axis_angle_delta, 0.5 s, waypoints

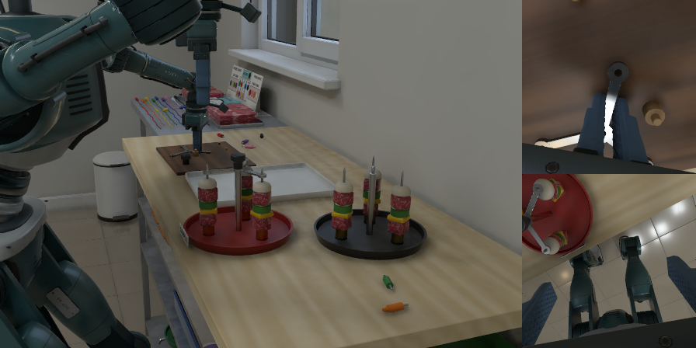R 346 -70 333, 0 0 -100, 0 -100 0, 110. L 303 714 22, -1 0 -100, -22 -97 0, 9. Base. Camera 369 -1086 499, 7 95 -30, 100 -7 0

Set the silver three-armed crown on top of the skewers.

right position: 0.0 0.0 0.0
left position: 0.0 0.0 5.4; rotation: 0.17 0.98 0.07 0.1; gripper: 0.0
base: 0.0 0.0 0.0
